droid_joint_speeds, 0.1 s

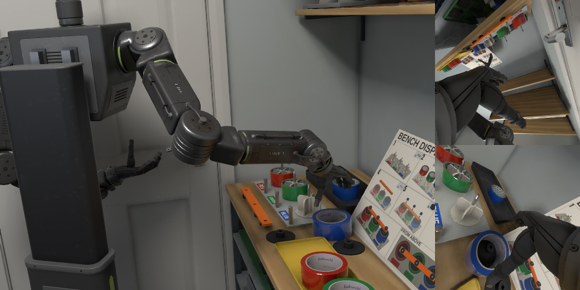R joints -51 29 56 91 75 -40 -29, 158 -645 106, 7 -4 -100, 88 -47 8, 81, tips 12 -25 95, 18 103 95, 3 104 96, -10 104 94, -24 99 77. L joints -21 10 -36 92 137 -60 57, 250 -72 204, 28 -39 88, -1 91 41, 81, tips 13 10 103, 18 -89 104, 3 -90 105, -11 -90 102, -24 -88 86. Torso joints 919. Base. Camera -1088 -735 607, 92 29 -27, 28 -96 -7

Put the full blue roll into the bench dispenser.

[0.01, 0.01, 0.01, -0.05, 0.10, -0.02, -0.12, 0.00, 0.000, 0.000, 0.000, 0.000, 0.000, 0.000, 0.000, 0.000, 0.000, 0.000, 0.000, 0.000, 0.000, 0.000, 0.000, 0.00, 0.00, 0.00, 0.00, 0.00, 0.00, 0.00, 0.00, 0.000, 0.000, 0.000, 0.000, 0.000, 0.000, 0.000, 0.000, 0.000, 0.000, 0.000, 0.000, 0.000, 0.000, 0.000, 0.000, 0.000, 0.000, 0.00]
